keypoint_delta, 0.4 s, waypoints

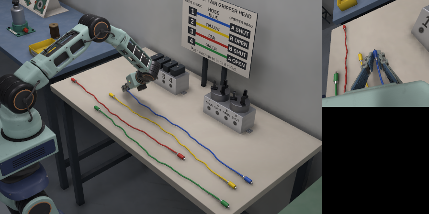R -160 1112 1758, -43 68 60, 83 3 56, 14. Base. Camera 1156, 0 57 82, 100 0 0

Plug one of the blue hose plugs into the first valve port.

R478463509562522515544525483
